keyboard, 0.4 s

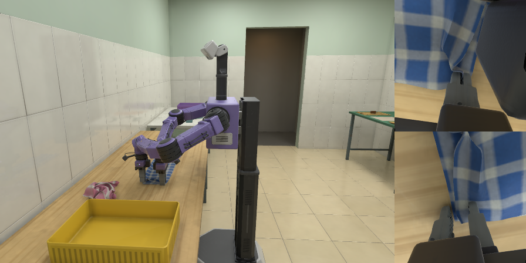R -193 602 1289, 0 100 5, 7 -5 100, 24. L -307 594 1303, 0 100 0, -7 0 -100, 2. Base. Camera 616, 0 24 97, 100 1 0

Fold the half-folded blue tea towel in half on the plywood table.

R> w3 i1 x7 L> x2
